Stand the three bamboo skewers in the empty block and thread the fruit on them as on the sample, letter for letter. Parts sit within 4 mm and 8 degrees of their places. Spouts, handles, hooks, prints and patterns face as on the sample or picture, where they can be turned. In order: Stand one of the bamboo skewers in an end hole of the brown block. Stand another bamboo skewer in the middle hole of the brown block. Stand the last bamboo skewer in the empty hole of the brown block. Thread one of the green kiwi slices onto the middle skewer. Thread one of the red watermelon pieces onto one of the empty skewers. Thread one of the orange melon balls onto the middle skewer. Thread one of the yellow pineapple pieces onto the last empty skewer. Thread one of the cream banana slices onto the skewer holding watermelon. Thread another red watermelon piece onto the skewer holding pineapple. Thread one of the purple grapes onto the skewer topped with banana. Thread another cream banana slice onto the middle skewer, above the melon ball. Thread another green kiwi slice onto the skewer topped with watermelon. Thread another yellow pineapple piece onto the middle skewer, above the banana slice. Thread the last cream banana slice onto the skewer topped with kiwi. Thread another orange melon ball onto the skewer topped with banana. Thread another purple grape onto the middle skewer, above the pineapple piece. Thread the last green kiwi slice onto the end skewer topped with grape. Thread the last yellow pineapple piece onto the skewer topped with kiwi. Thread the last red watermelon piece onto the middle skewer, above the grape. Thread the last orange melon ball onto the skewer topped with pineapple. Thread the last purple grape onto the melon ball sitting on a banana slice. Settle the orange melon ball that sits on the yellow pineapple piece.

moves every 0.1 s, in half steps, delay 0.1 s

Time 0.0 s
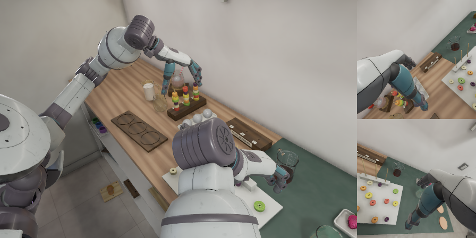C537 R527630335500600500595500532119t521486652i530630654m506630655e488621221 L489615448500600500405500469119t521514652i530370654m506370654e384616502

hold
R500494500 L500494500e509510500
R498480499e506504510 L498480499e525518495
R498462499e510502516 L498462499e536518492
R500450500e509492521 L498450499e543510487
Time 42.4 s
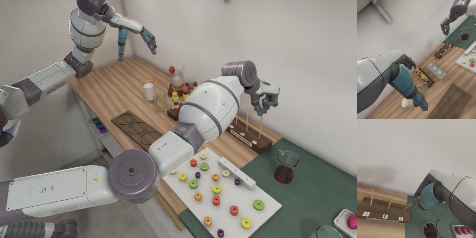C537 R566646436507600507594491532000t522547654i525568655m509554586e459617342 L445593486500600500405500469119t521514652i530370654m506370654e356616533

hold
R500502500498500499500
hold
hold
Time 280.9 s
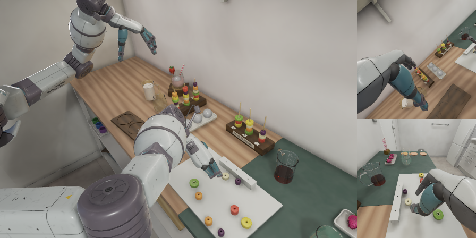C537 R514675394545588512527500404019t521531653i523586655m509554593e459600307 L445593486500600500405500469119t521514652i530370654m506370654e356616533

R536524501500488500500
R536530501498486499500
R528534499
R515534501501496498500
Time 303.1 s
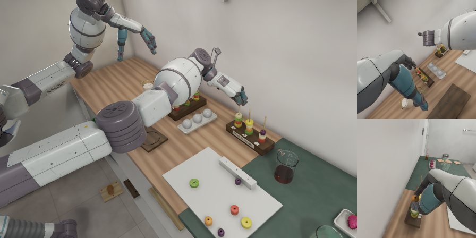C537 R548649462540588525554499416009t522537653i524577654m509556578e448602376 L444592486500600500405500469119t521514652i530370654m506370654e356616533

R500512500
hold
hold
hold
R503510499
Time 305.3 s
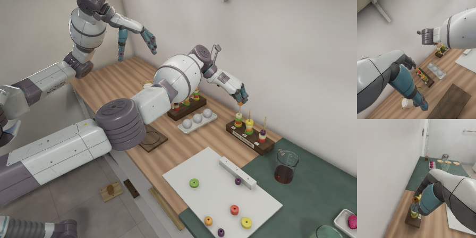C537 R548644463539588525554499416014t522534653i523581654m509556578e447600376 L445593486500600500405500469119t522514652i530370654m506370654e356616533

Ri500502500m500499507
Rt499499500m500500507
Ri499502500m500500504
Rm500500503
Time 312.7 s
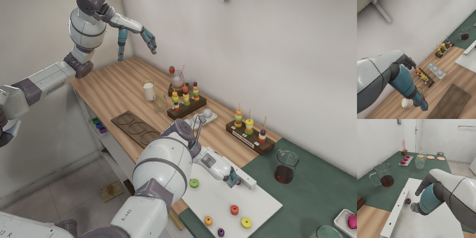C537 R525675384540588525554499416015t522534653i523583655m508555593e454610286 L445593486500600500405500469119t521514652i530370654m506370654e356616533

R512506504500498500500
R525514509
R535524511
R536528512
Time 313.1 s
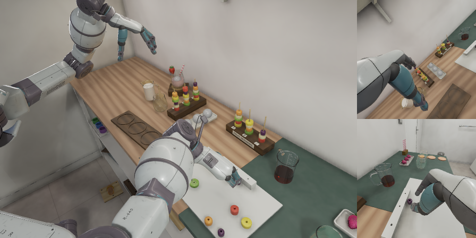C537 R527676384539588525555499417015t522534653i523583655m508555593e455610287 L444592485500600500405500469119t522514652i530370654m506370654e356616533

R525532509
R512532504
R504528500
R500522500
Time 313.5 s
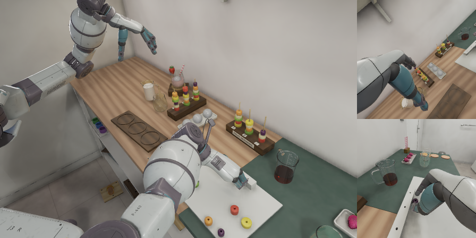C537 R532682386539589525555499417015t522534653i523583655m508555593e456614291 L445593486500600500405500469119t521514652i530370654m506370654e356616533

R500516500e501500503
hold
R500500500
hold
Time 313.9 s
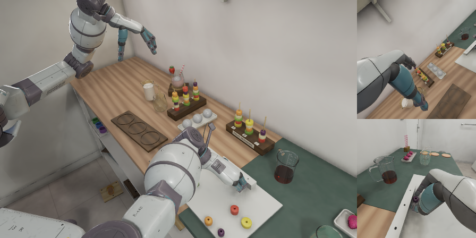C537 R532686386539588525555499417015t522534653i523583655m508555593e456614291 L445593486500600500405500469119t522514652i530370654m506370654e356616533

hold
hold
Rt500504500i500496500
Rt500505500i501495500
Rt500505500i501495500
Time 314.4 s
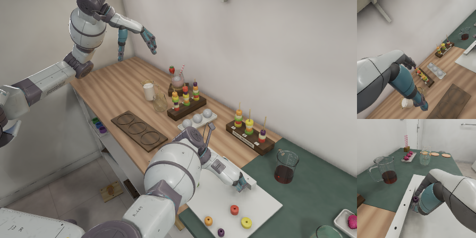C537 R532685386539588525555499417014t522534653i523583655m508555593e456614291 L445593486500600500405500469119t522514652i530370654m506370654e356616533

Rt500505500i501495500
Rt499505500i500495500
Rt499505500i500495500
Rt501508497i501491497m500500498
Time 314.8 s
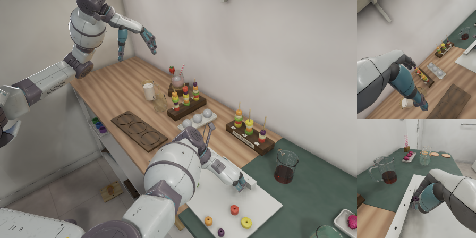C537 R532685386539588525555499417006t522540654i524577655m508555593e456614291 L445593486500600500405500469119t521514652i530370654m506370654e356616533

Rt502518494i503482494m500499496
Rt503525490i504475490
Ri504477491m500500496
Rt503526491i504475490m500500496
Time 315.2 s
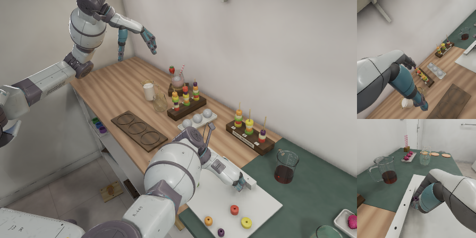C537 R532685386539588525555499417003t521541653i524575655m508554590e456614291 L445593486500600500405500469119t521514652i530370654m506370654e356616533

Rm500500496
Rm500500496
hold
R500498500t504525491m500500496
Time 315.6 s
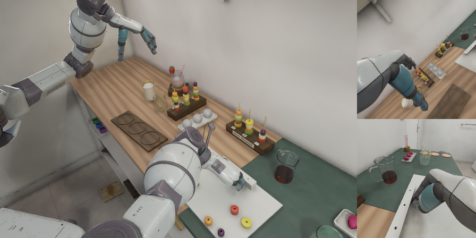C537 R532685386539588525555499417002t521542653i524575655m508554585e456614291 L445593486500600500405500469119t521514652i530370654m506370654e356616533

R498492499
R495482497m500500496
R494476495
R496468498
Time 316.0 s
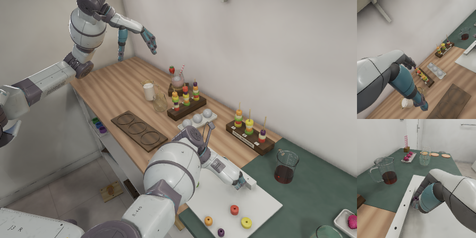C537 R532684386539588525555499417003t521542653i524575655m509554581e456613291 L445593486500600500405500469119t521514652i530370654m506370654e356616533

R501460503m500501498
R508450520
R517442545
R526438570
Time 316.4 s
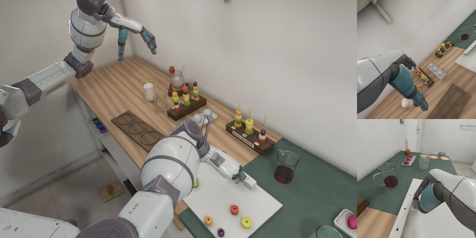C537 R532676387539588525555499417003t521542653i524575655m509555578e456610291 L445593485500600500405500469119t522514652i530370654m506370654e356616533

R530442586
R532450589
R534450590
R534452590
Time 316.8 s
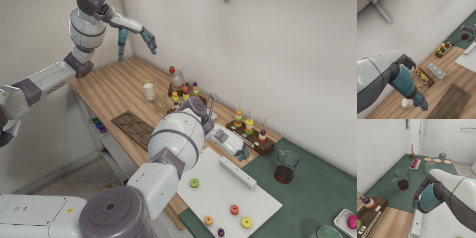C537 R538664403539589525555499417003t521542653i524575655m509555578e459605307 L445593486500600500405500469119t521514652i530370654m506370654e356616533

R534452590
R534452590
R534450590
R532450589
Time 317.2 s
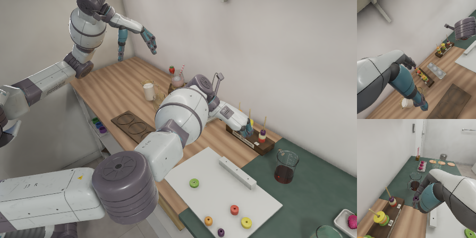C537 R545654421539589525555500416003t521542653i524575655m509555578e460602327 L445593486500600500405500469119t522514652i530370654m506370654e356616532

R531452586
R527462573
R521472554
R514484530
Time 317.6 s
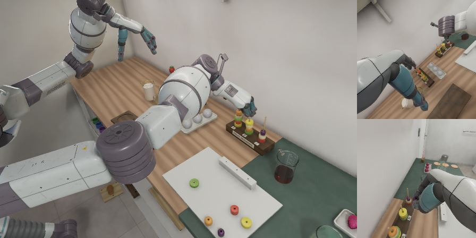C537 R551645439538589525555500416003t521542653i524575655m509555578e457598349 L445593486500600500405500469119t522514652i530370654m506370654e356616533

R506492510
R503498499
hold
hold
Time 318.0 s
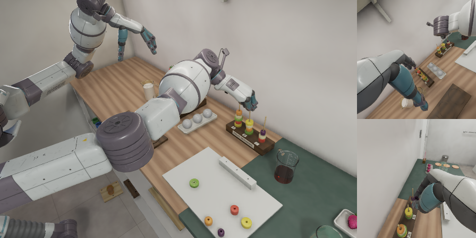C537 R553643443539589525555499416003t521542653i524575655m509555578e455598355 L445593486500600500405500469119t521514652i530370654m506370654e356616533

R509504518
R516508533
R516510538t505525491
R511510526
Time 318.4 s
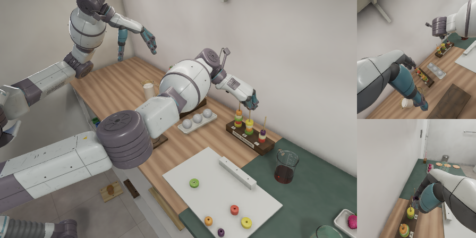C537 R555643446539589525555499417003t521542653i524575655m509555578e454599360 L445592485500600500405500469119t522514652i530370654m506370654e356616533

R505512512
R501512503
R501514498501502498500
R500516500
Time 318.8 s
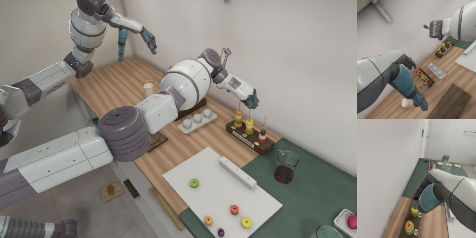C537 R556646449539589525555499416003t522542653i524575655m509555578e452600365 L445593486500600500405500469119t521514652i530370654m506370654e356616533

R500516500
R500512500
R501512498
hold
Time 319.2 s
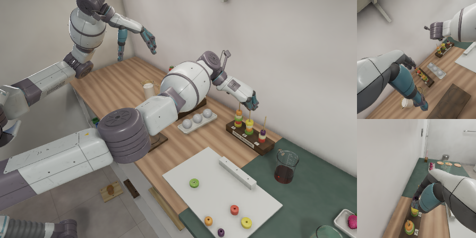C537 R556647449540588525554499416003t523541653i524575655m509555578e452601365 L444592486500600500405500469119t521514652i530370654m506370654e356616533

hold
hold
R502512501
hold
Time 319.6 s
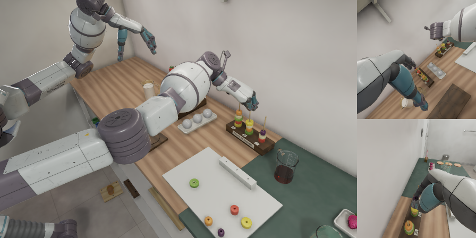C537 R556647449540588525554499416003t523541653i524575655m509555578e453601364 L444592486500600500405500469119t521514652i530370654m506370654e356616533

R502512501
R502514501
R502514501
hold
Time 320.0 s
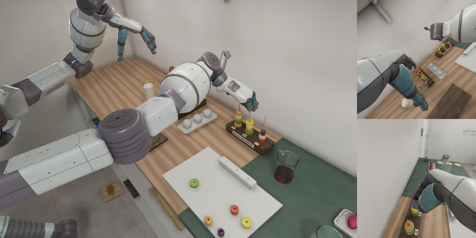C537 R556648449540588525554499416003t523541653i524575655m509555578e453602365 L444592486500600500405500469119t521514652i530370654m506370654e356616533

R502512501
hold
hold
hold
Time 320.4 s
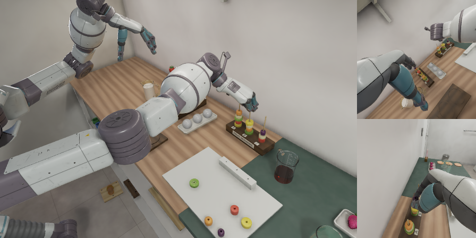C537 R556649449540588525554499416003t523541653i524575655m509555578e453602365 L444592486500600500405500469119t521514652i530370654m506370654e356616533

R503510499t501525491
R503512499
hold
R502514501
R502514501
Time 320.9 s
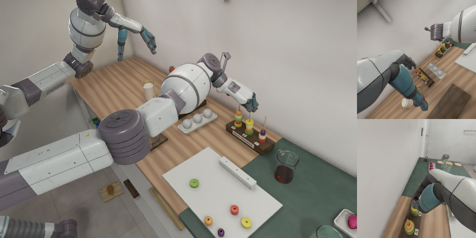C537 R556649449540588525554499416003t522541653i524575655m509555578e453602365 L444592486500600500405500469119t521514652i530370654m506370654e356616533

R502516501
hold
hold
hold
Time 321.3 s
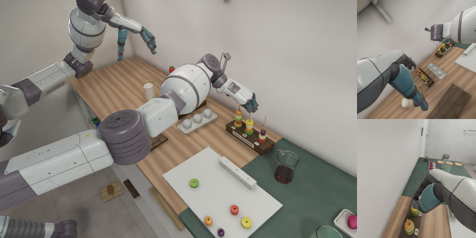C537 R556650449540588525554499416003t522541653i524575655m509555578e453603365 L444592486500600500405500469119t522514652i530370654m506370654e356616533

hold
R502506501t501519494i503481494
R502502501t500507498i501493498
R502498501t500499500i500501500
R502496501
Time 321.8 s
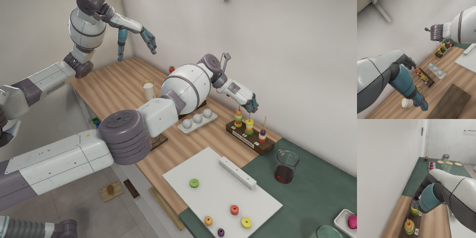C537 R556650449540588525554499416004t522541653i524575655m509555578e452603365 L444593486500600500405500469119t521514652i530370654m506370654e356616533

hold
R500494500t501499500i500500499
R497480501t501497500i500502500
R494468503t500495500i499505500m500499503
